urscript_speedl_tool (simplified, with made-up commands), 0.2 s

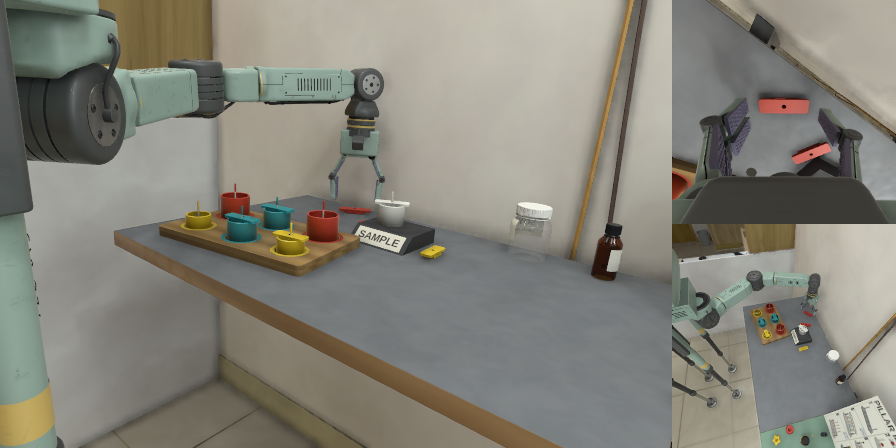R 59 227 1063, 0 100 0, 99 0 -11, 88. Base. Camera 273, 2 27 96, 100 -6 0

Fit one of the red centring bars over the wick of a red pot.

speedl(in_tool([0.001, 0.000, 0.034, 0.00, 0.00, 0.09]), a=5)
rq_move(69)
set_base([0.000, 0.000, 0.00])
